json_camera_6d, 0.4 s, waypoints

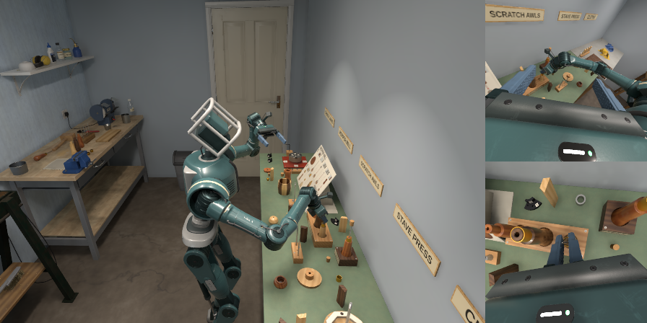R 409 290 1490, 51 68 52, 31 42 -85, 11. L 167 -97 1518, 50 66 -56, -82 16 -55, 110. Base. Camera 1076, -2 -89 -45
{"right": {"position": [0.409, 0.290, 1.490], "rotation": [0.800, -0.600, 0.002, 0.314, 0.417, -0.853], "gripper": 0.011}, "left": {"position": [0.167, -0.097, 1.518], "rotation": [0.277, -0.735, -0.619, -0.818, 0.157, -0.553], "gripper": 0.110}, "base": [0.000, 0.000, 0.000]}

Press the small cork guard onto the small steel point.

{"right": {"position": [0.406, 0.287, 1.486], "rotation": [0.800, -0.600, 0.002, 0.314, 0.416, -0.853], "gripper": 0.019}, "left": {"position": [0.167, -0.097, 1.524], "rotation": [0.284, -0.732, -0.619, -0.813, 0.159, -0.561], "gripper": 0.110}, "base": [0.000, 0.000, 0.000]}
